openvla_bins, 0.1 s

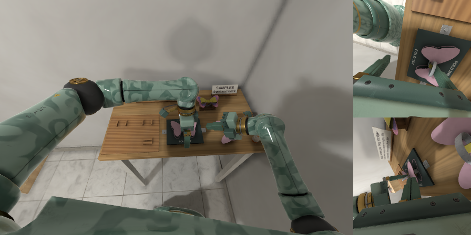R 143 38 579, -74 5 68, 51 70 50, 0. L 37 71 572, 2 78 63, -5 -63 78, 110. Base. Head 7 53. Camera 559, 0 -60 -80

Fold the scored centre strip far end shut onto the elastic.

128 128 128 128 128 128 12 128 126 127 118 129 128 255 128 128 128 128 128
